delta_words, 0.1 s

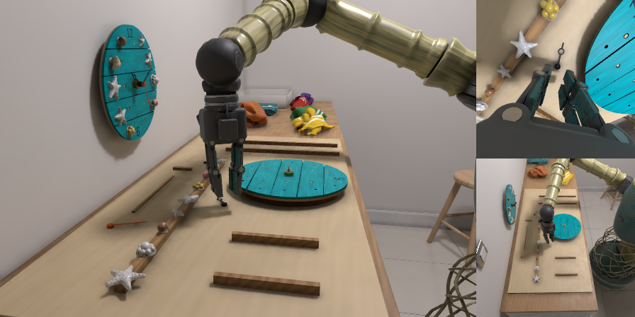R -26 254 692, 3 100 -8, 96 -1 29, 24. Base. Camera 317, 0 28 96, 100 1 0

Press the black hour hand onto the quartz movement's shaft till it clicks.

R down 7 ccw 2 B500500500
